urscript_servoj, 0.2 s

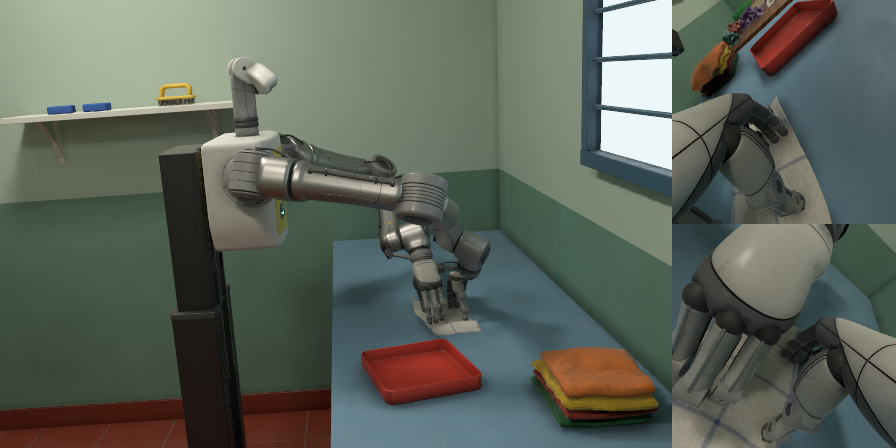R joints 78 32 -99 90 108 -28 -39, 592 30 817, 0 1 -100, -9 100 1, 87, tips 10 -1 134, 25 103 136, 6 103 135, -11 104 131. L joints 63 46 -98 115 40 -28 23, 505 19 815, 6 -1 -100, -17 99 -2, 76, tips 11 -5 134, 25 -97 135, 6 -96 135, -11 -92 132. Torso joints 767. Base. Camera 312 -1725 1482, -2 98 -22, 100 1 -7
servoj([1.3555, 0.5540, -1.7278, 1.5627, 1.8849, -0.4818, -0.6827]) # right
rq_move(40) # right
set_thumb([0.010, -0.001, 0.134]) # right
set_index([0.025, 0.103, 0.136]) # right
set_middle([0.006, 0.103, 0.135]) # right
set_ring([-0.011, 0.104, 0.131]) # right
servoj([1.1040, 0.7951, -1.7174, 2.0049, 0.7005, -0.4967, 0.4035]) # left
rq_move(69) # left
set_thumb([0.011, -0.005, 0.134]) # left
set_index([0.025, -0.097, 0.135]) # left
set_middle([0.006, -0.096, 0.135]) # left
set_ring([-0.011, -0.092, 0.132]) # left
set_torso([0.767])
set_base([0.000, 0.000, 0.0000])

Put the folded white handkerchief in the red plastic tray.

servoj([1.3508, 0.5530, -1.7251, 1.5577, 1.8860, -0.4843, -0.6883]) # right
rq_move(64) # right
set_thumb([0.010, 0.007, 0.135]) # right
set_index([0.025, 0.098, 0.136]) # right
set_middle([0.006, 0.100, 0.135]) # right
set_ring([-0.011, 0.098, 0.131]) # right
servoj([1.0965, 0.7950, -1.7172, 1.9977, 0.6980, -0.4860, 0.3994]) # left
rq_move(73) # left
set_ring([-0.011, -0.093, 0.132]) # left
set_base([0.000, 0.000, 0.0001])
